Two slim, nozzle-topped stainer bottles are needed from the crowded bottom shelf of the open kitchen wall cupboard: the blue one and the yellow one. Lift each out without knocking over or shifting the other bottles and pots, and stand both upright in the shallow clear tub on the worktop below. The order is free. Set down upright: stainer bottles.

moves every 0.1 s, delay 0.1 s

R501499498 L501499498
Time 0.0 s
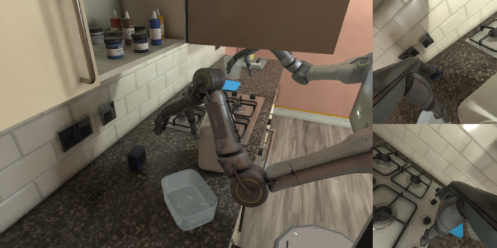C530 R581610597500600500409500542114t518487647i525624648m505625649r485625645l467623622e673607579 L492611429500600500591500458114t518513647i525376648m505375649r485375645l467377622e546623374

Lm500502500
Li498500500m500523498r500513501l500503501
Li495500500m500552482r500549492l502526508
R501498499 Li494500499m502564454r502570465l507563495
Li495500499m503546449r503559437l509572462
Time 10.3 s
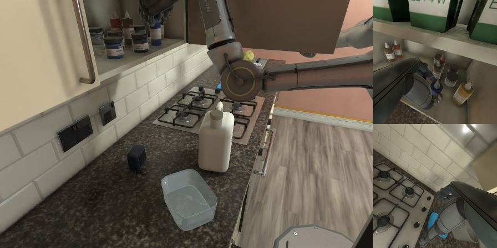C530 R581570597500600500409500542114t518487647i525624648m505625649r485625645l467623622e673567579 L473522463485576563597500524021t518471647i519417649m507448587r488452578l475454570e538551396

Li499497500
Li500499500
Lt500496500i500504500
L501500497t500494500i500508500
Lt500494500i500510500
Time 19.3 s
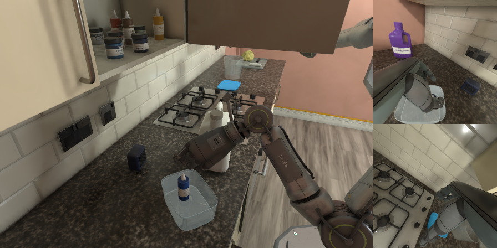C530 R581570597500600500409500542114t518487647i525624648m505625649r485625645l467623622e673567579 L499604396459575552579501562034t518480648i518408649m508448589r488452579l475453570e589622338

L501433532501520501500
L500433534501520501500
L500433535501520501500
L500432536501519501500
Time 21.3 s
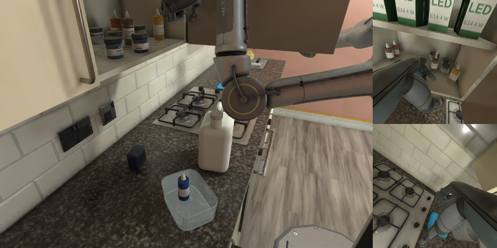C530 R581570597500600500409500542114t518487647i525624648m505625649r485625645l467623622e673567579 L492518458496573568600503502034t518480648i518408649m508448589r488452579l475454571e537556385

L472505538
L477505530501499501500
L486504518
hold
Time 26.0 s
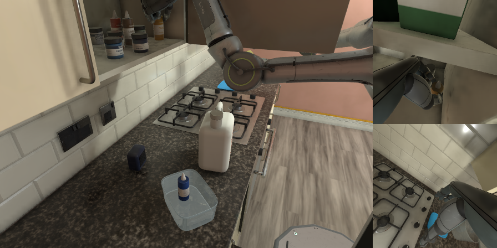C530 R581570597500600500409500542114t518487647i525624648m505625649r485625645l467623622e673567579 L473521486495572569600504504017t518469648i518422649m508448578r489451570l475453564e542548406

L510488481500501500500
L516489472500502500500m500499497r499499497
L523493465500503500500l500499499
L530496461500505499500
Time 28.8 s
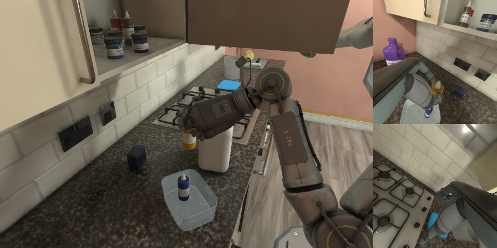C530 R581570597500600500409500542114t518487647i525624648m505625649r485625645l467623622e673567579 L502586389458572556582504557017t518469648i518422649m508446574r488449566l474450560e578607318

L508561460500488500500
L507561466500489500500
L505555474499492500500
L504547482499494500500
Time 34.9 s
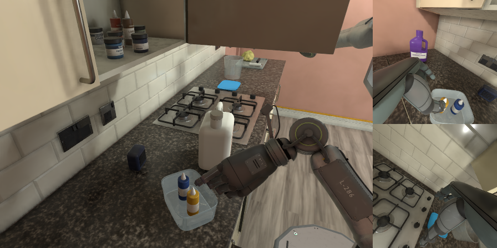C530 R581570597500600500409500542114t518487647i525624648m505625649r485625645l467623622e673567579 L515603365451572549573504568046t518488648i518401649m508448588r488452578l474454571e604607294

done
